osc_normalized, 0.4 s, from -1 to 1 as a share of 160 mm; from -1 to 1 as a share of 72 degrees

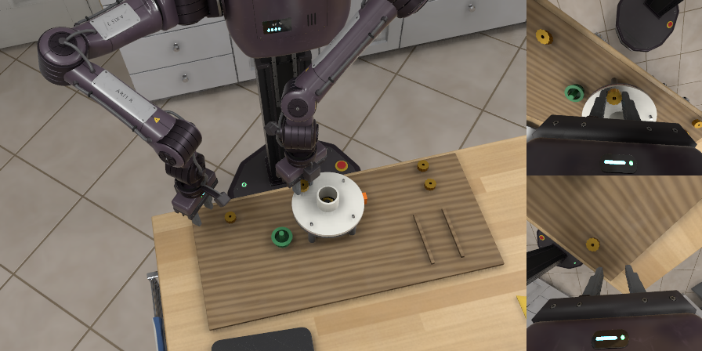R 423 -285 75, 0 1 -100, 76 -65 0, 40. L 418 -43 107, 0 0 -100, -50 87 0, 27. Base. Camera 1159 -160 1366, -53 2 -85, 17 98 -8

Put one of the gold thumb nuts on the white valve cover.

[0.000, 0.000, 0.000, 0.000, 0.000, 0.000, 0.27, 0.000, 0.000, 0.000, 0.000, 0.000, 0.000, 0.24, 0.000, 0.000, 0.000]
